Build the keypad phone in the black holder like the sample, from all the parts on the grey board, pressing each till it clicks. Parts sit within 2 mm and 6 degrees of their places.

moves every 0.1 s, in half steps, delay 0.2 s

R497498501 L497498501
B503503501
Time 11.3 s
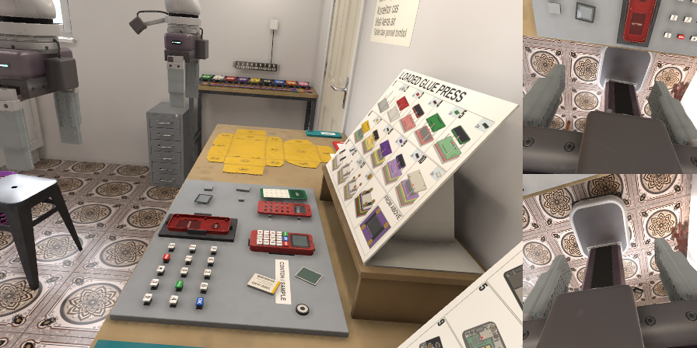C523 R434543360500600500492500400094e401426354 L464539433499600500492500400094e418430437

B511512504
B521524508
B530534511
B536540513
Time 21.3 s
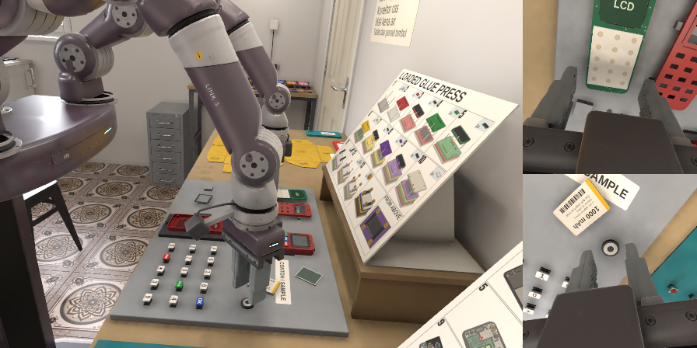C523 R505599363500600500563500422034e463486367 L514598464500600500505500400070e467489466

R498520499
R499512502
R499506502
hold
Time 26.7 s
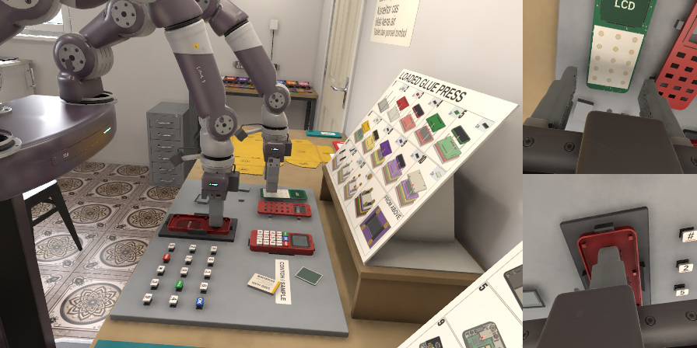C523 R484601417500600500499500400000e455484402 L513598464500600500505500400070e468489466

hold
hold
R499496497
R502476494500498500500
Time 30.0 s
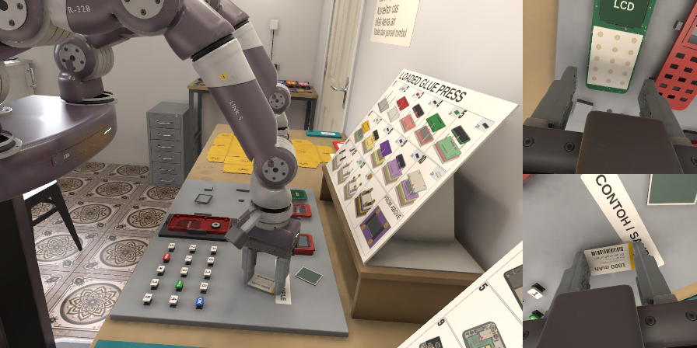C523 R511604375500600500592500460049e467493374 L514598464500600500505500400070e467489466

R499474502
R494452505500498500500
R472446527502490501500
R448454552500484500500
R431472569500482500500
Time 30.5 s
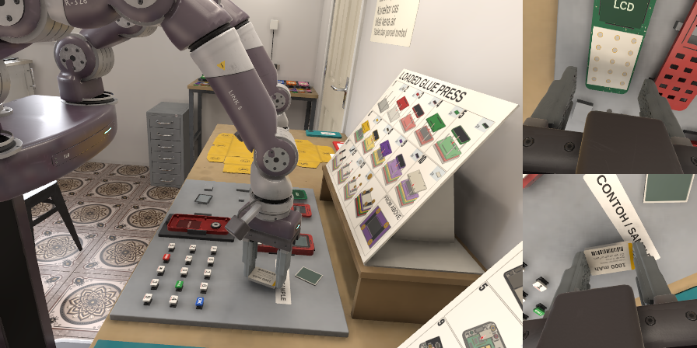C523 R510597376500600500592499462049e464486376 L514598464500600500505500400070e467489466

R423490578502480501500
R420498581501480503500
R420500581501480503500
R419500580502480501500
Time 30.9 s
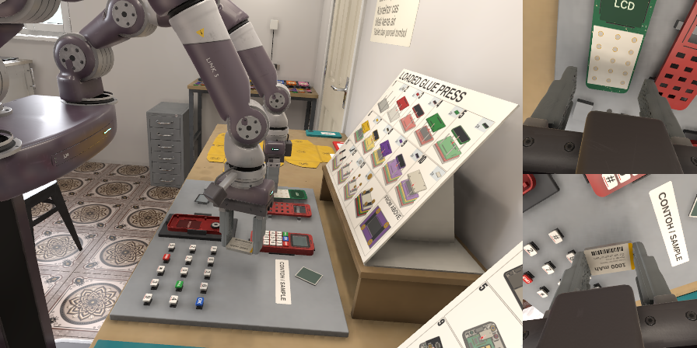C523 R496593390501600500597499475049e456478385 L514598464500600500505500400070e468489466

R419500580502480501500
R422500580502480501500
R426504573502482501500
R445516552502486501500
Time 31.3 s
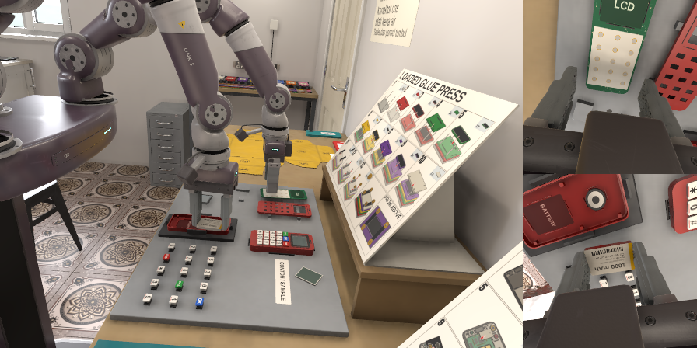C523 R479593407501600499599499489049e448474397 L514598464500600500505500400070e468489466

R467526531502492501500
R485520514
hold
hold
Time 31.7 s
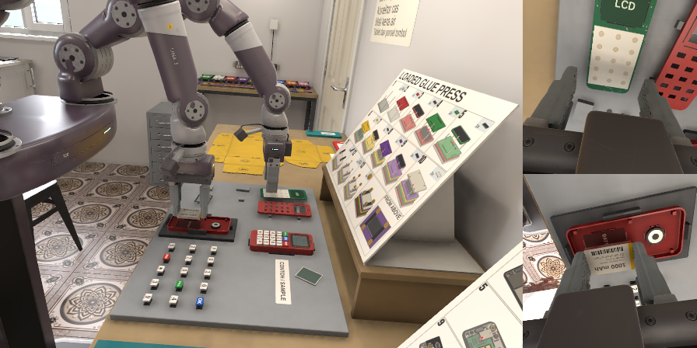C523 R469597417500600500600500498049e446476404 L514598464500600500505500400070e468489466

hold
R497506498500498500500
R498514496
R498516496
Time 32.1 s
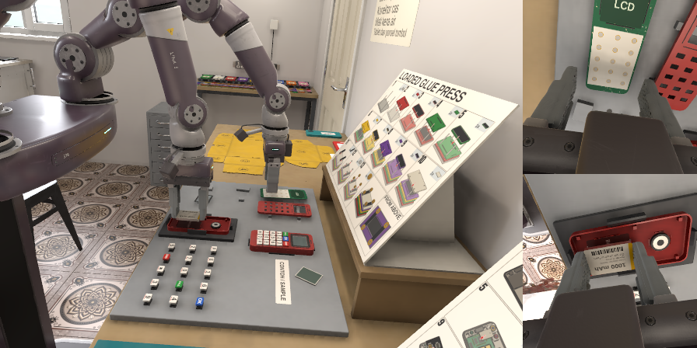C523 R469597417500600500600500498049e447477404 L514598464500600500505500400070e468489466

R497514498
R497510501
R497506501500500500510
R498502499500500500505
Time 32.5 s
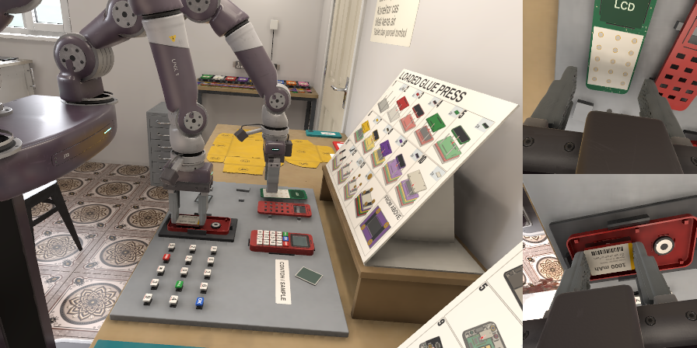C523 R469601417500600500600500498049e448479405 L514598464500600500505500400070e468489466

R498498499
R498490499
R498484499
R498488499
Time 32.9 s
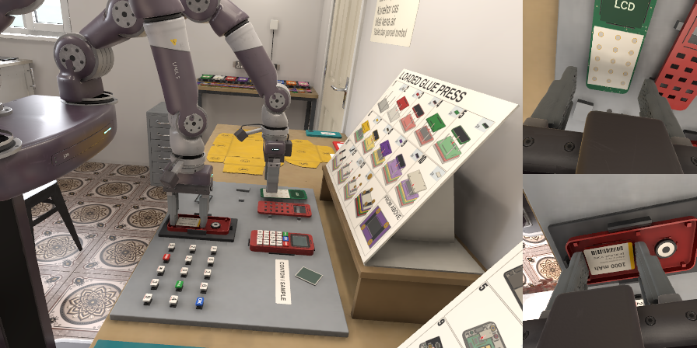C523 R469601417500600500600500498054e448479404 L514598464500600500505500400070e468489466

hold
hold
hold
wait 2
R497498498
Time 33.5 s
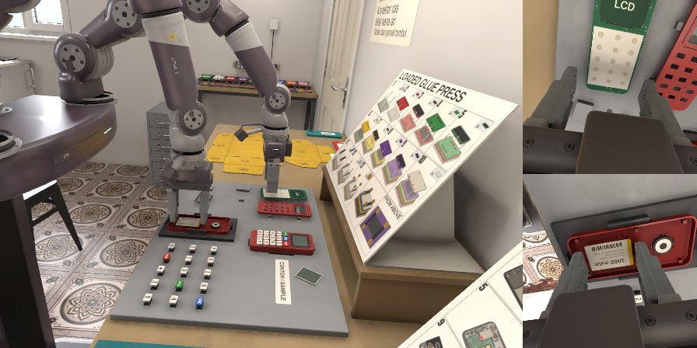C523 R469600417500600500600500498054e447478404 L514598464500600500505500400070e468489466

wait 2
R498500499
hold
R498498499500500500460
R498498499500500500460
R498498499501500498460
R498498499501500498479
hold
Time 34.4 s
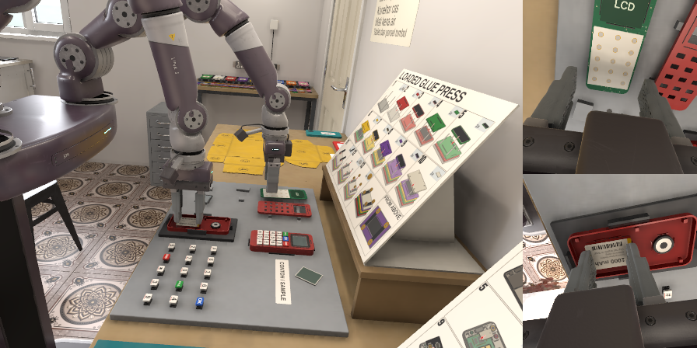C523 R469600417500600500600500498012e447478404 L514598464500600500505500400070e468489466

hold
R498504499
R497512501
R497516501
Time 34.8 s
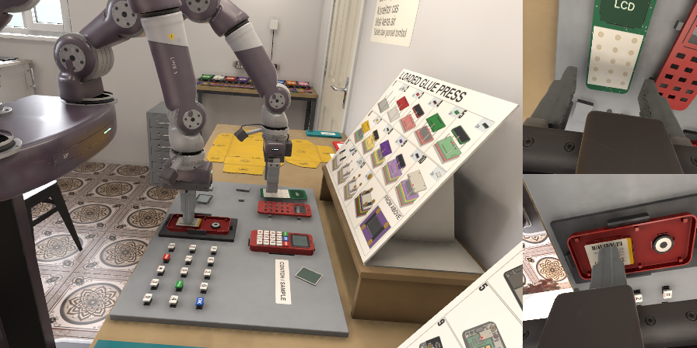C523 R469600417500600500600500498000e448478404 L514598464500600500505500400070e468489466

R498518499
R498520499
hold
hold
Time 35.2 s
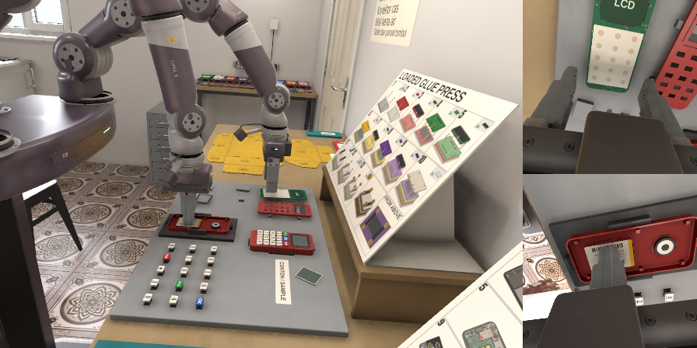C523 R469601417501600500600499498000e448479404 L513598464500600500505500400070e468489466

R498498499
R503476495
R525456481500506500500
R545452463500514500540
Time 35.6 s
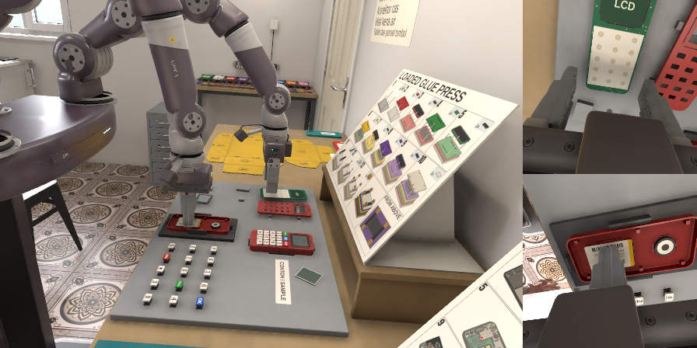C523 R470598416500600500600500498000e447478403 L514599465500600500505500400070e468489466

R564468449500520500540
R575484440500522500540
R582494437498522499515
R581496434498522499500
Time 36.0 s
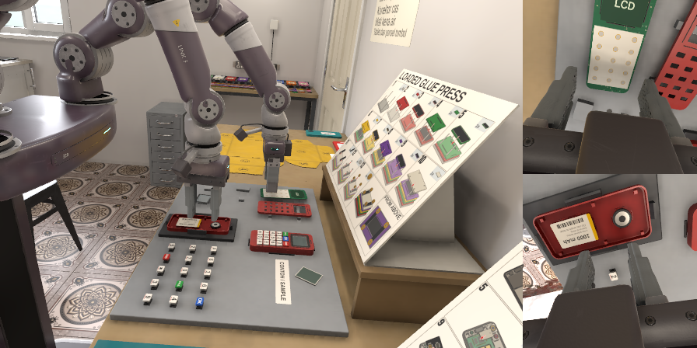C523 R483592407500600501599500485050e451475394 L514598464500600500505500400070e468489466

R580494436498522499500
R580492436498520499500
R580494436498520499500
R581496434499522497500
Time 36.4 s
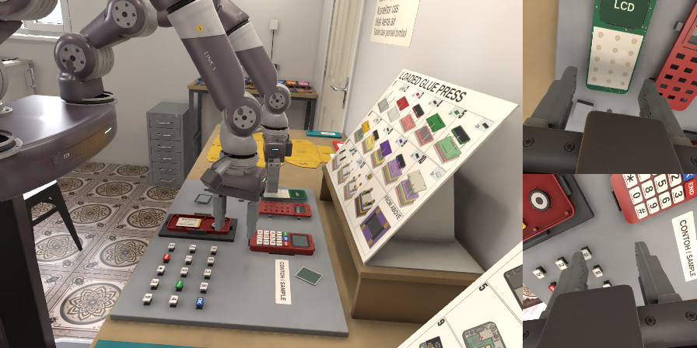C523 R500591394499600500595501470054e458480385 L514598464500600500505500400070e467489466

R583496435499522497500
R582494437498522499500
R578494439498522499500
R574496441499520497500
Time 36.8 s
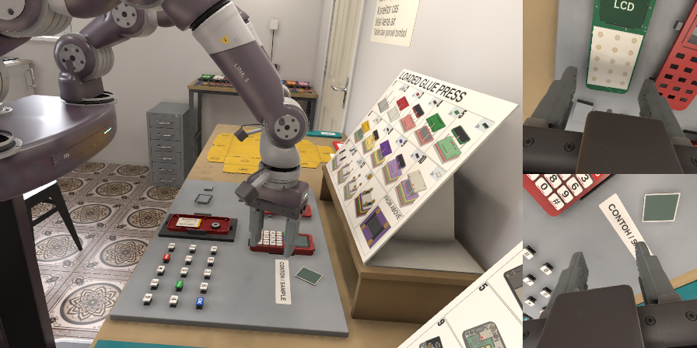C523 R520590379499600500588501453054e465488377 L514598464500600500505500400070e467489466

R559506453499514497500
R539514468498508499500
R517510485498504499500
R505504496
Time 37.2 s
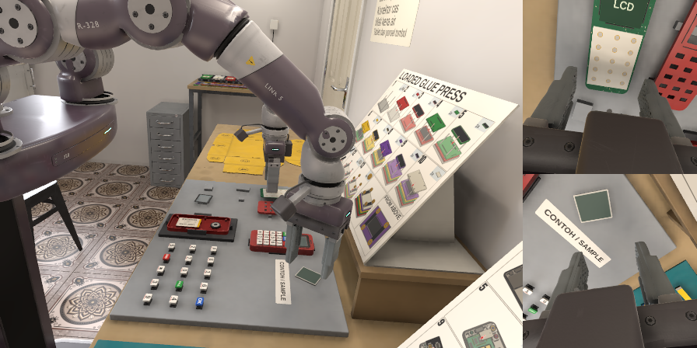C523 R531591370499600500584501446054e471500371 L514598464500600500505500400070e467489466

hold
hold
R497498501
hold
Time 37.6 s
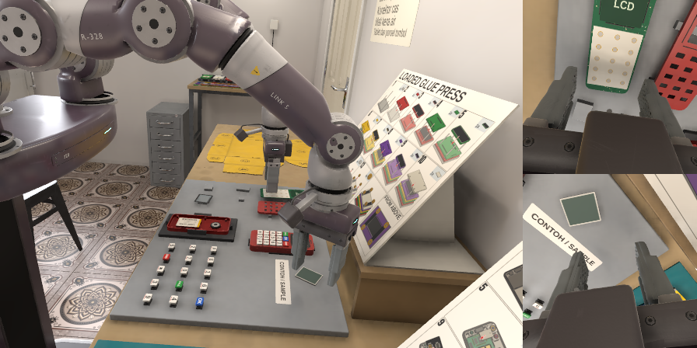C523 R532592370500600500584500445054e471501371 L514598464500600500505500400070e467489466

hold
R499498502
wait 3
L497510501
L500522500
R497498501 L500524500
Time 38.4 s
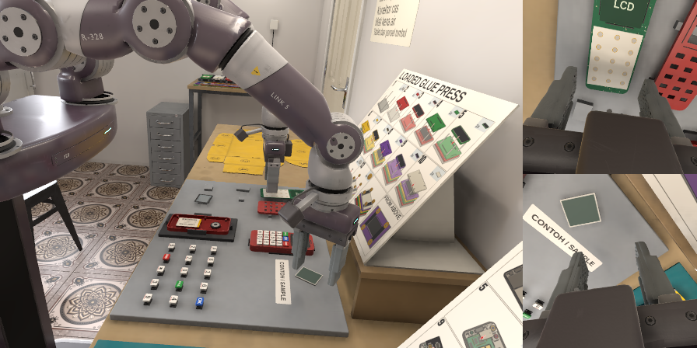C523 R532592370500600500584500445054e471501371 L514599464500600500505500400070e468489466

L500520500
L497514501
L497506501
hold
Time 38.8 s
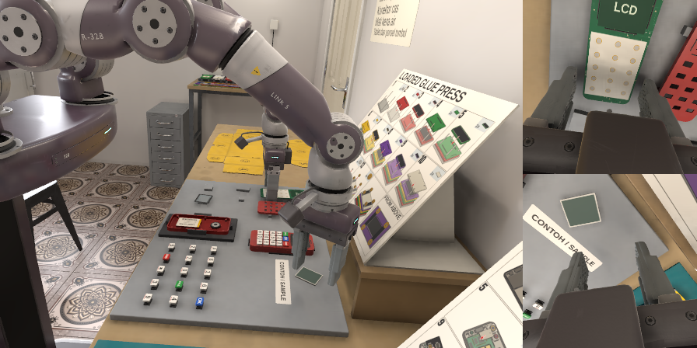C523 R532592370500600500584500445054e471501371 L514604464500600500505500400070e469493466

L497500501500498500500
L498498499500498500482
L498498499500500500500
hold
